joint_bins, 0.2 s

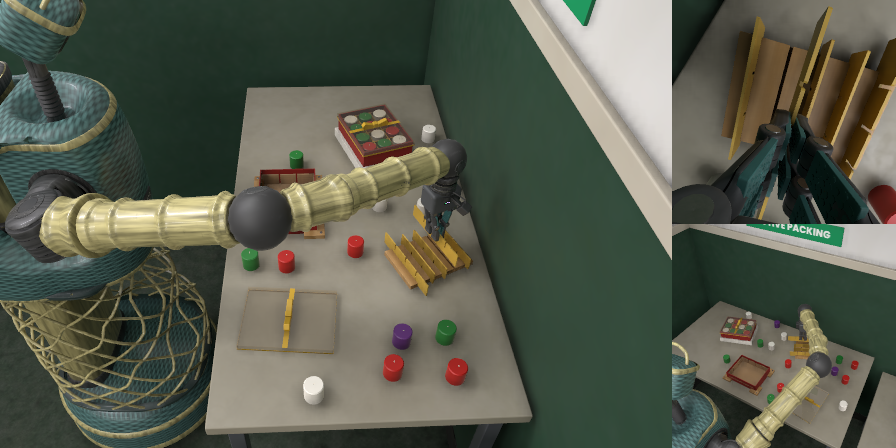R joints 109 17 62 64 -64 -79 -76, 943 -59 85, 1 0 -100, -90 -44 -1, 2. Torso joints 511. Base. Camera 698 -1057 1098, -1 71 -71, 100 2 1

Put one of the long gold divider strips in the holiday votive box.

136 134 131 155 126 129 157 0 127 128 128 128
